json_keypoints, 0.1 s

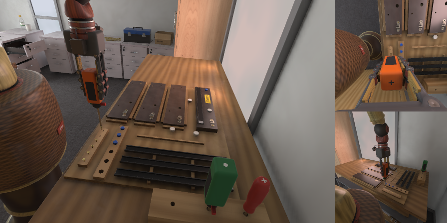R 368 -69 210, 0 -1 -100, 96 -27 1, 41. Base. Camera 494 -615 487, 18 81 -55, 98 -17 6
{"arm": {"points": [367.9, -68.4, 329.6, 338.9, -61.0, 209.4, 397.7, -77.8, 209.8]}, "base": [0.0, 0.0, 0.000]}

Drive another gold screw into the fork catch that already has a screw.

{"arm": {"points": [398.6, -28.4, 341.8, 379.4, -23.5, 221.8, 418.3, -34.6, 221.9]}, "base": [-0.1, 0.0, 0.000]}
